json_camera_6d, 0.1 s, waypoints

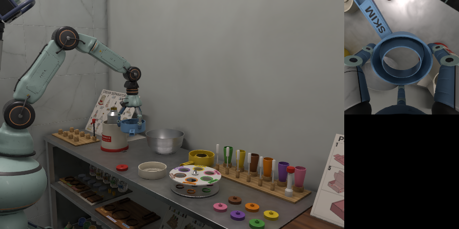R -197 46 1677, 0 98 20, -57 -17 80, 118, tips 0 -67 148, 58 33 147, -59 33 147. Base. Camera 567, 1 -98 -20
{"arm": {"position": [-0.197, 0.046, 1.677], "rotation": [-0.820, 0.114, -0.561, -0.573, -0.166, 0.803], "gripper": 0.118, "thumb": [0.000, -0.067, 0.148], "index": [0.058, 0.033, 0.147], "middle": [-0.059, 0.033, 0.147]}, "base": [0.000, 0.000, 0.000]}

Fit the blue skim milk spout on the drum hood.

{"arm": {"position": [-0.204, 0.000, 1.677], "rotation": [-0.959, 0.046, -0.280, -0.283, -0.195, 0.939], "gripper": 0.104, "thumb": [0.000, -0.041, 0.149], "index": [0.020, 0.012, 0.144], "middle": [-0.019, 0.013, 0.144]}, "base": [0.000, 0.000, 0.000]}
